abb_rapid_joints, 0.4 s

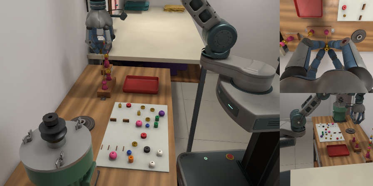R joints 43 -38 36 61 0 83 -41, 649 -163 225, 0 0 -100, 82 57 0, 20, tips 0 -18 157, 20 0 157, 0 20 157, -19 0 158. Torso joints 521. Base. Camera 571 719 555, -8 -84 -53, -100 9 1
MoveAbsJ [43.4,-37.5,35.8,60.9,0.4,83.4,-41.3], vmax, fine, tool0;
g_MoveTo 19.6;
Set_thumb [0.0,-18.4,157.0];
Set_index [19.5,0.0,156.9];
Set_middle [0.0,20.1,157.5];
Set_ring [-19.1,0.0,157.5];
Set_torso [521.1];
Set_base [0.0,0.0,0.0];

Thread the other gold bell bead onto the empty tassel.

MoveAbsJ [43.9,-38.3,36.3,62.6,0.4,81.3,-41.2], vmax, fine, tool0;
g_MoveTo 4.8;
Set_thumb [0.0,-17.2,156.4];
Set_index [16.8,0.0,155.7];
Set_middle [0.0,16.5,156.0];
Set_ring [-15.5,0.0,156.1];
Set_base [0.1,0.0,0.0];
